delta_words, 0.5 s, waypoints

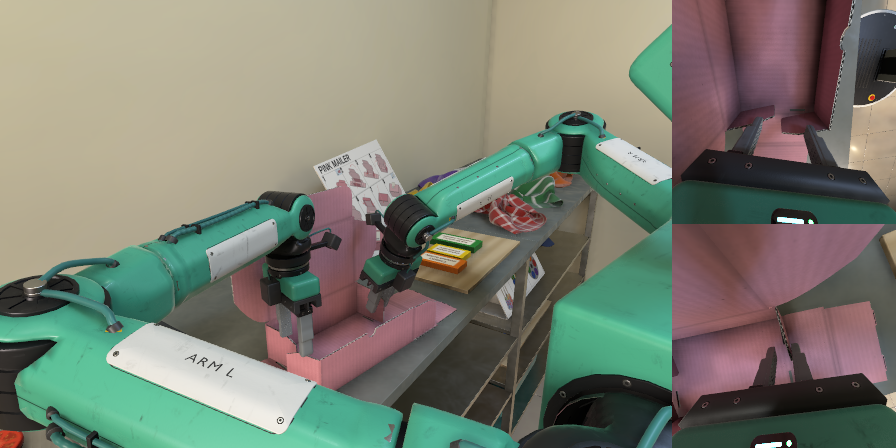R 65 450 810, -25 92 30, 76 0 65, 22. L -82 419 648, 1 100 -3, 53 -3 -84, 61. Base. Camera 501, -1 33 94, 100 4 0

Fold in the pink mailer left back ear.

R left 31 up 9 near 15 tipnear 4 tipleft 7 open 22 L right 2 down 14 near 2 tipaway 1 ccw 1 open 3 B500500500
